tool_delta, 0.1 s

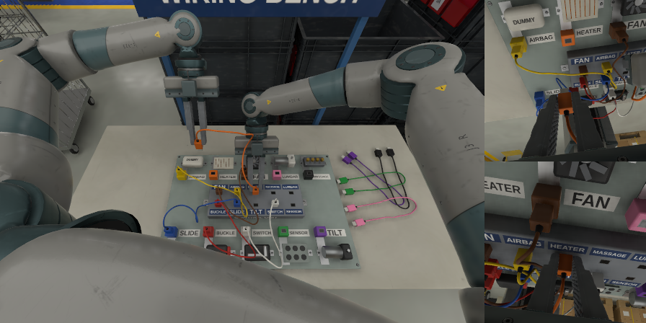R 44 586 274, 1 79 -61, 100 -1 1, 19. L -124 437 352, 1 85 -53, 100 0 1, 19. Base. Head 19 57. Camera 643, 0 84 54, 100 0 0

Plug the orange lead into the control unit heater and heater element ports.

R499500499500500500481 L499500500500500500481 B500500500
